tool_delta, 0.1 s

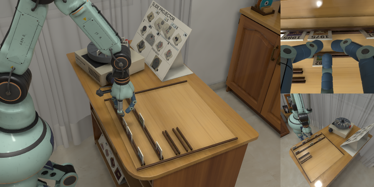R -67 817 940, 0 100 0, 18 0 98, 16, tips 0 -16 147, 14 8 146, -14 8 147. Base. Camera 918, 0 61 79, 100 0 0

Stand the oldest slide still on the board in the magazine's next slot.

R494490512501499497501t500500500i500500500m501500500 B500500500
